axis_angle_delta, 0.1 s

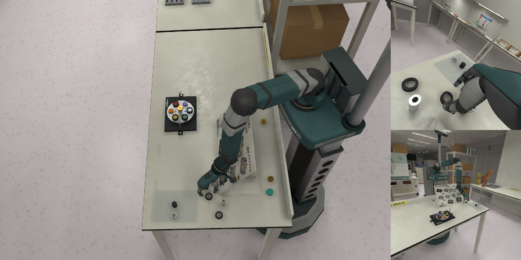R 548 135 943, 2 23 -97, 100 -8 0, 29, tips 15 16 125, 15 77 126, 6 44 74. Base. Camera 718 758 2565, -12 -51 -85, -95 31 -6

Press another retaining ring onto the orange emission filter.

position: -0.1 0.3 -1.7; rotation: 0.01 0.07 1.00 0.3; gripper: 2.9; thumb: 0.0 0.0 -0.1; index: 0.0 0.0 -0.1; middle: -0.1 0.0 0.0
base: 0.0 0.0 0.0
